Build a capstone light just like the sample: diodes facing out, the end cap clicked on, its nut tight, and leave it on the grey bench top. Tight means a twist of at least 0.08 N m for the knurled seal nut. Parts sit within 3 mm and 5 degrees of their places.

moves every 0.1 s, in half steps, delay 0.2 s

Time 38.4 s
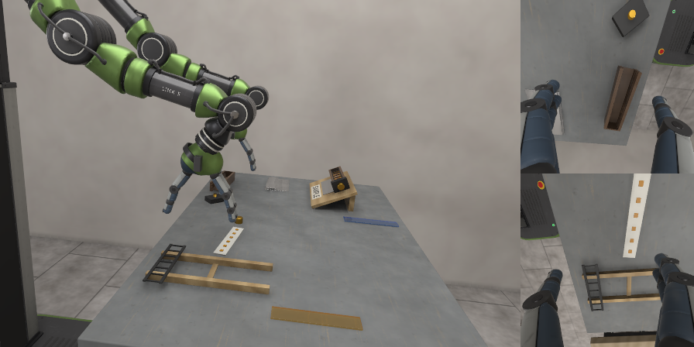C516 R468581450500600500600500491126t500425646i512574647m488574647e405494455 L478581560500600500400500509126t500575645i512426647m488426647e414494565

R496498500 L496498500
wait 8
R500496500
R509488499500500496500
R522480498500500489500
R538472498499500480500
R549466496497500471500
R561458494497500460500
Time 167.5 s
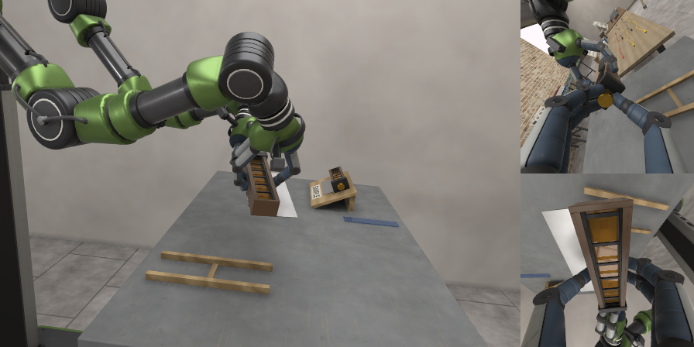C516 R500552419482586548402490482037t500474644i512529646m488529646e414527419 L495546444516526405449585514009t500514644i512488644m488488645e417537529

R500492506496494522500 L498498499524538359500
R500492506496494522500 L499498497525538357500
R499494508496494520500 L499496497524538359500
R499494508496494520500 L498498499522536364500
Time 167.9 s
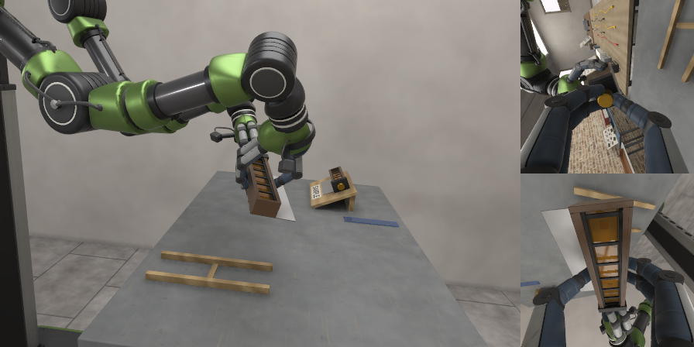C516 R500552419469583546405477478037t500474644i512529646m488529646e420520418 L495546444515526404532590529009t500514644i512488644m488488645e408544530

R499494508497494518500 L496498499519532376500
R499494508498496516500 L498498499515526392500
R499494508497496514500 L496498499513522408500
R499494508497498512500 L498498499510520420500
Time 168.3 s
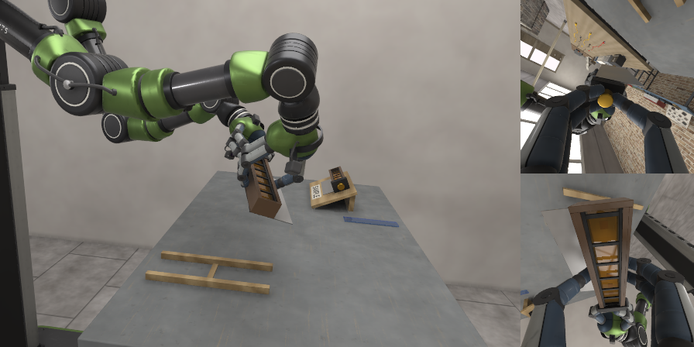C516 R500552419458580543409466475037t500474644i512529646m488529646e425512418 L496546444514527405591534523009t500514644i512488644m488488645e398550533

R499494508498498510500 L498498499510516433500
L499498504505510455500
R497494507499500504500 L496496509
L496494511
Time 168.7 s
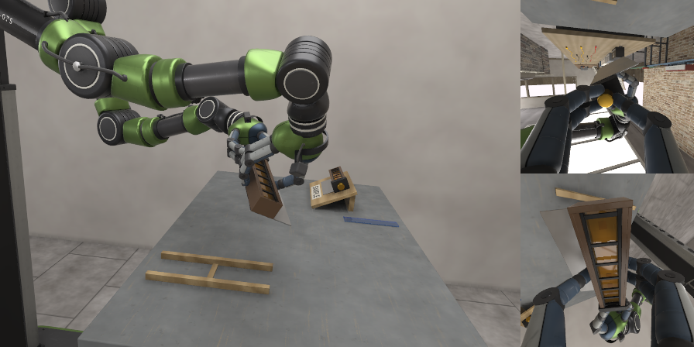C516 R500552419451577541413459474037t500474644i512529646m488529646e429505418 L496546444514527405598485511009t500514644i512488644m488488645e395552535

L496494511
L496494509
hold
hold
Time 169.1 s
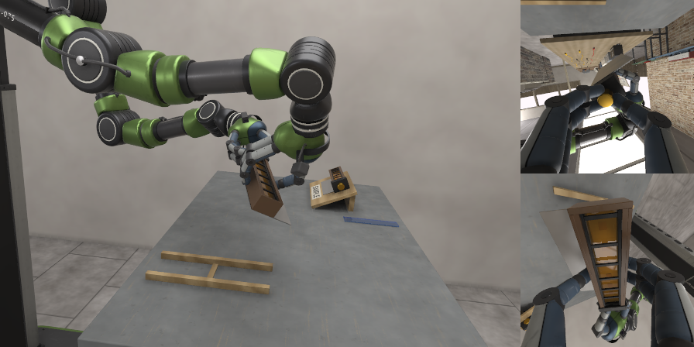C516 R500552420450576541414457473037t500474644i512529646m488529646e430504419 L496546445515526405597475508009t500514644i512488645m488488645e394552536

hold
L499496504t500488495i500510496m500510496
L497496503t500501500i500501500m500501500
Lt500501500i500499500m500499500
L496496505500498504500t500502500i500497500m500497500
R496494500501502496500 L495496507497494525500t500502500i500496500m500496500
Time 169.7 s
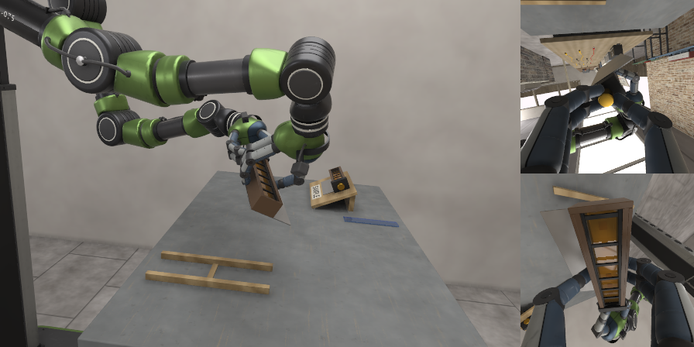C516 R500552420450576541414457473037t500474644i512529646m488529646e430504419 L496546445515526405597475509012t500516644i512487645m488488645e394552536

R495494502501502492500 L494496509493488549500
R493494501503504488500 L497498507487480575500t500501499
R495494502501504486500 L498498506485474591500
R493494501502506484500 L499500504481468611500
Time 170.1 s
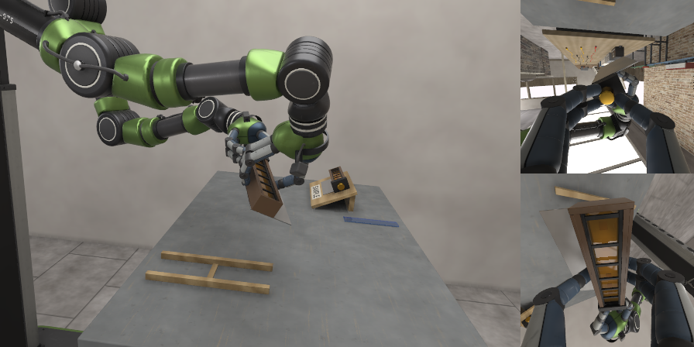C516 R500552420452578541412460474037t500474644i512529646m488529646e429506419 L495545446514526405599493513018t500519645i512483645m488484645e394552536

R495492502503506482500 L499500504480464626500
R495492502504506480500 L499498504480462636500
R496492500504506478500 L496500505480462641500
R496494500504506478500 L494500504480462641500
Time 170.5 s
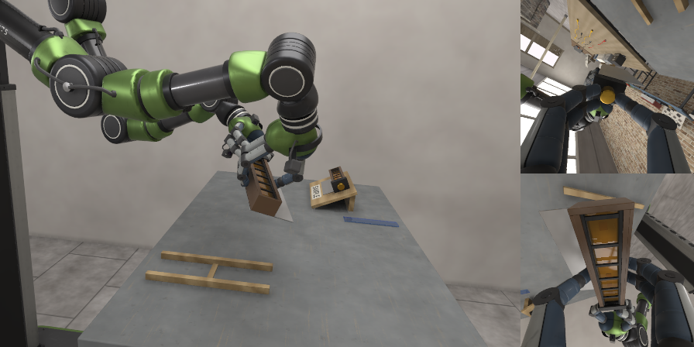C516 R500552420462581544408469476037t500474644i512529646m488529646e424514419 L495546446515525404578556527019t500519644i512483645m488484645e399550533

R493494501504506478500 L492498503478462640500
R493494501504506480500 L495496502478464640500t500501501i500498500m500498500
R493494501504506480500 L493496501477464639500t500502501i500498501m500497501
R495494502504506478500 L495496502476464641500i500497501m500497501
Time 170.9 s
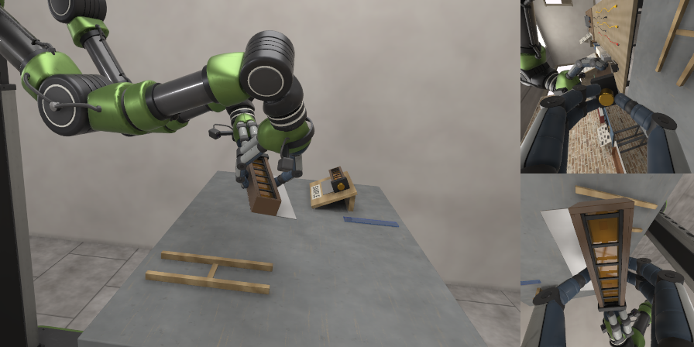C516 R500552420474585547404482479037t500474644i512529646m488529646e419522419 L495546446516526405504596527019t500519644i512483645m488483645e409543530

R495494502504506478500 L494496504476464641500t500502501m500497501
R493494501504506478500 L495494502476464641500
R493494501504506478500 L495494502477464639500i500499500
R493494501504506478500 L497494503477464639500m500499500
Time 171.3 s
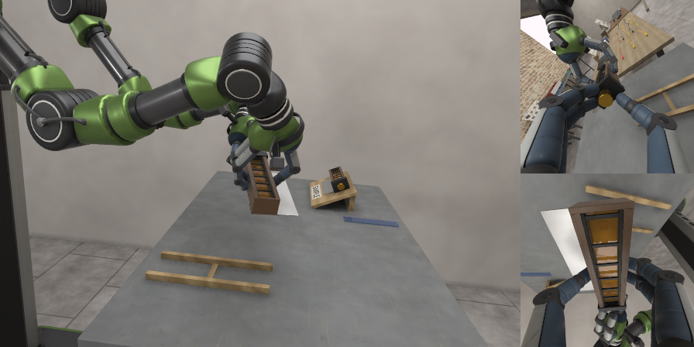C516 R500552420487586549402495483037t500474644i512529646m488529646e413529419 L494546446516526405426567506024t500522645i512480646m488480646e418536530

R495494502504506478500 L499494504477462639500
R495494502504506480500 L499494504477462639500i500499500
R495494502504506480500 L497496503477462639500
R493494501504506478500 L497496503474462640500
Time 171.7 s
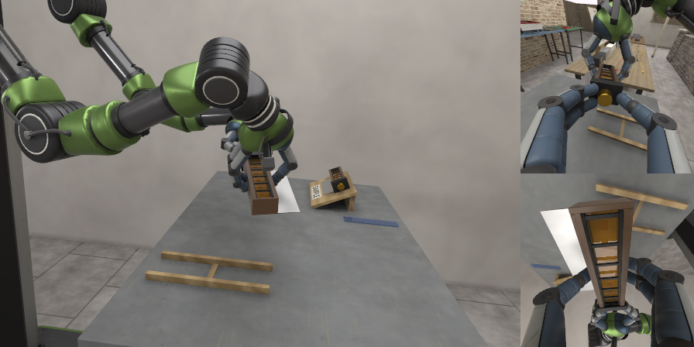C516 R500552420500586551401508486037t500474644i512529646m488529646e407535420 L494545446516527405402490481026t500522645i512479646m488479646e421534531

R493494501504506478500 L499496504474460640500
R493494501504506478500 L499496504475460639500
R493496501504506478500 L499498504477460639500
R496496500504506478500 L499498504476460637500
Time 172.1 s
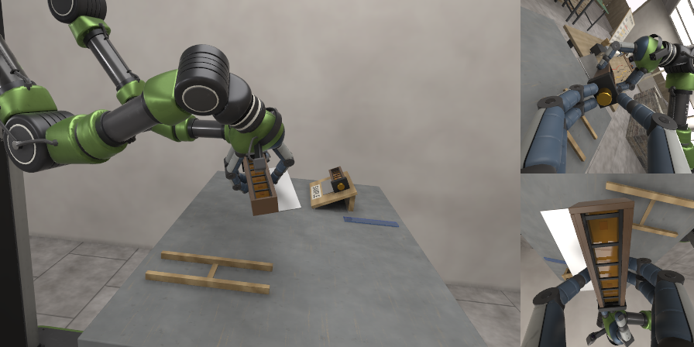C516 R499552420512584553403521490037t500474644i512529646m488529646e402540421 L495545446515527405448420469026t500522645i512479646m488479646e415540534

R496496500504506480500 L499498502478462631500
R495494502503506482500 L499498504479464617500
R495494502502504484500 L499500504483468603500
R495496502501504486500 L499500504486472589500
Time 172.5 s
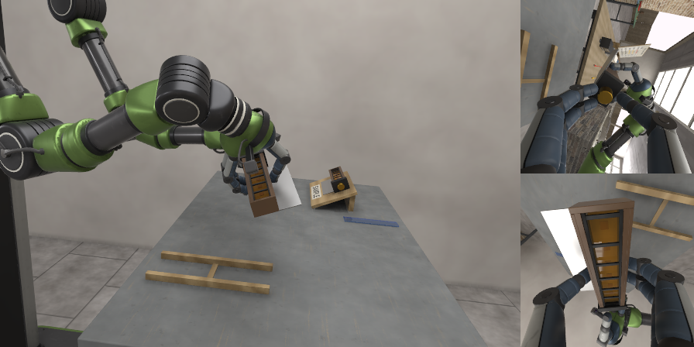C516 R499552419524581554406533494037t500474644i512529646m488529646e396544422 L495545446514527405529407478026t500522645i512479646m488479646e403548536

R496496500501504487500 L499498504487476575500
R497496503501502492500 L499494502491484548500
L499496504495490524500
R497494503501500498500
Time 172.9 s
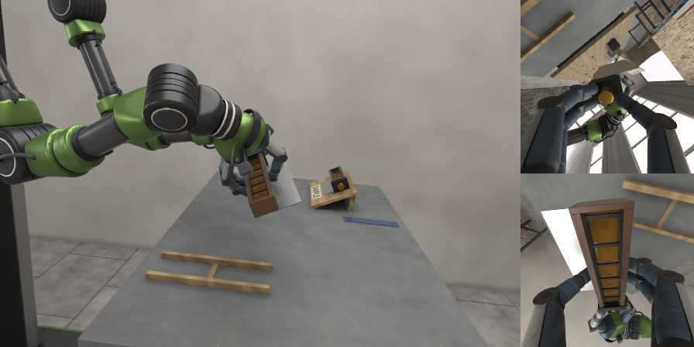C516 R499552420532578554409540497037t500474644i512529646m488529646e392547423 L495545446514527405574434492026t500522645i512479646m488479646e396552537

hold
hold
hold
hold
L497496503
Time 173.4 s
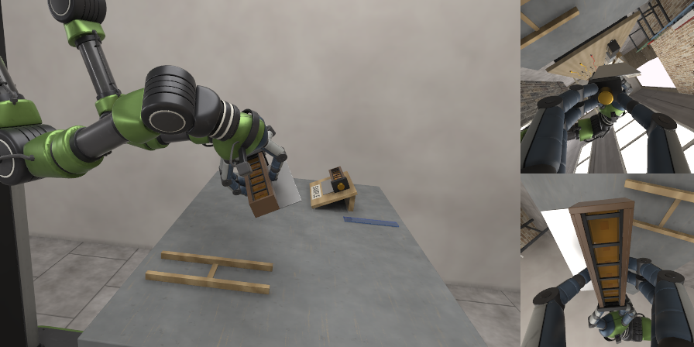C516 R499552420533577554409541497037t500474644i512529646m488529646e391547423 L495545446515526405578438496026t500522645i512479646m488479646e395552537

hold
L497496503
hold
R497494501
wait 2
L497500503498502499500
L499502504t500496500i500503500m500504500
L499502504497502501500t500495500i500504500
L499500504497502501500t500495500m500504500
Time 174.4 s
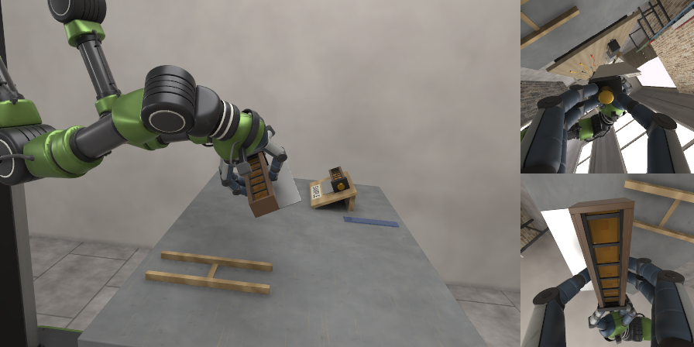C516 R499552420533577554409541497037t500474644i512529646m488529646e391547423 L495545446515526405578438495026t500522645i512479646m488479646e395552537

Lt500495500i500504500m500504500
L497498503500502496500t500499500i500504500m500504500
R497494501499500502500t500527490i500476492m500474491 L497498503504506480500t500501500i500504500m500504500
R499494502500498506500 L497498503506512459500t500494498i500503499m500503499
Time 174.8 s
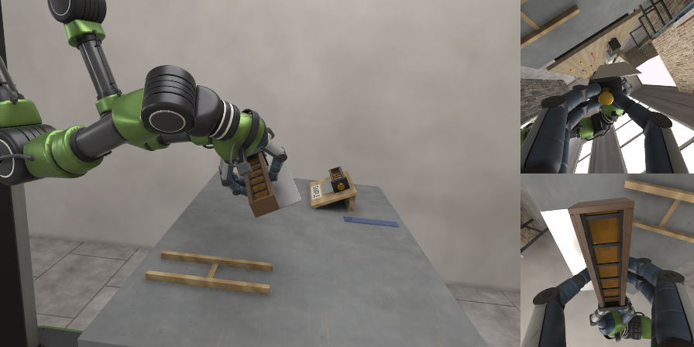C516 R499552420533577554409541497037t500474644i512529646m488529646e391547423 L495546446514525404579438495016t500517646i512483646m488484646e395552537

R499494502499498508500 L497496503509516441500t500482492i500510496m500510496
R499494504498496510500 L497496503509518428500t500472486i500517492m500517492
R499494502497498512500 L497496503511520418500t500473485i500519491m500519491
R499492502499496514500 L497494503512524406500t500475487
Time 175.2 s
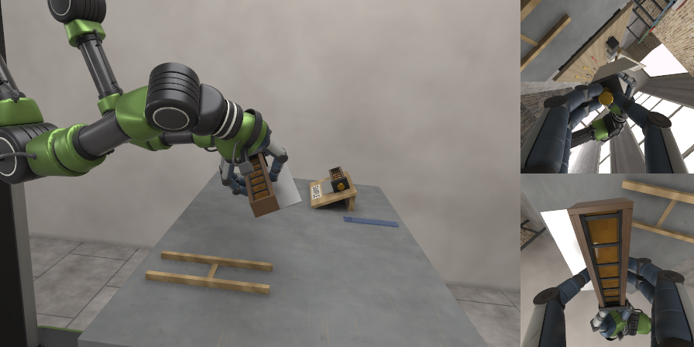C516 R499552420530579554408538496037t500474645i512529646m488529646e393546423 L495546446513525404561422488012t500515645i512485646m488486646e397551537

R499494502498496516500 L497496503515528392500i500520491
R499492502499496519500 L497494503517532377500i500521491m500520491
R501496503498496521500 L497496503519536367500
R501494503498496521500 L497496503520538364500
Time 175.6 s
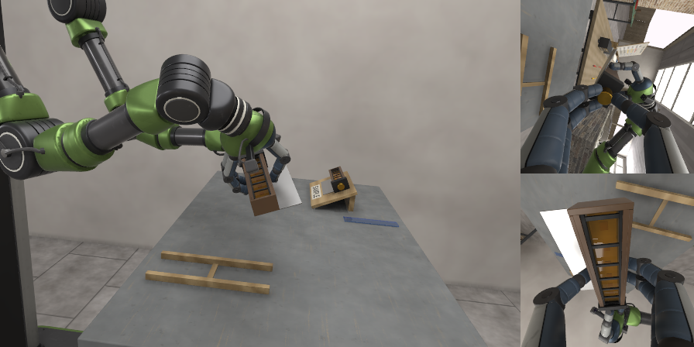C516 R499552420522582553405530493037t500474645i512529646m488529646e396544422 L495545446514525404507403475011t500513644i512485646m488486646e404548536

R499494502496494522500 L494498504521538362500
R499494502496494522500 L492498503522538360500
R499494502496494522500 L494498504522538360500
R499494502496494520500 L496498505522538358500
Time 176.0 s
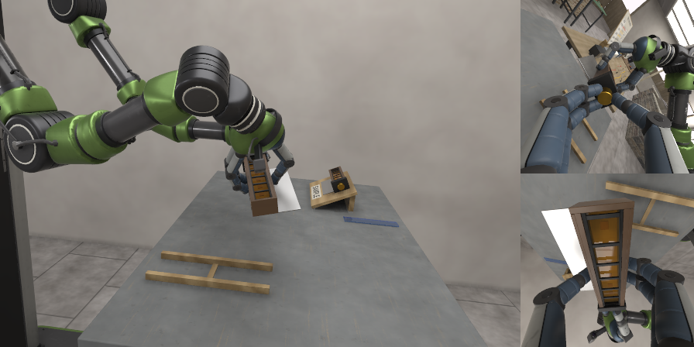C516 R499552420509585553402517490037t500474645i512529646m488529646e402540421 L495546446515525404431434472010t500513644i512485646m488487646e416539534

R500492500496494520500 L496500505523538361500
R500494500496494520500 L496500505523538361500
R499494502496494520500 L497498503523538361500
R499494502496494520500 L497498503522538360500
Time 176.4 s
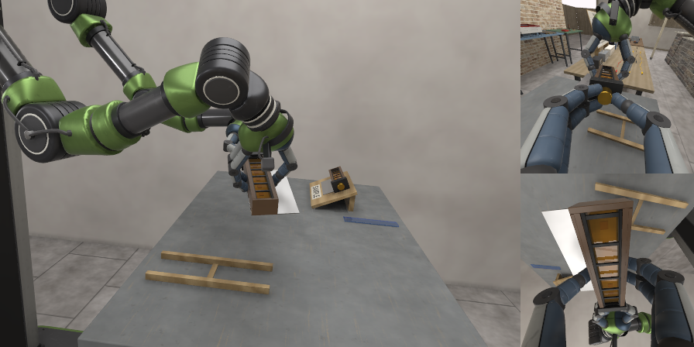C516 R500552420496586551401504486037t500474645i512529646m488529646e408535420 L495546446515524404401512488010t500513644i512485646m488487646e421534532

R499494502496494522500 L496498505522538358500
R501494503496494522500 L498498506522538358500
R501494503496496522500 L499498504522536358500
R501494503496496520500 L499498504522536360500t500477488i500521490m500519491
